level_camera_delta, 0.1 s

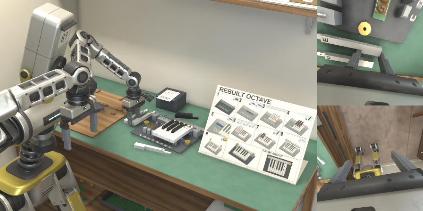R -221 692 1132, 0 100 0, -51 0 -86, 110. L -98 1009 1812, 0 100 -1, -60 -1 -80, 46. Base. Camera 1033, 1 46 89, 100 -2 0

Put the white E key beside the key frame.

R500500500 L500509499500500500490 B500500500
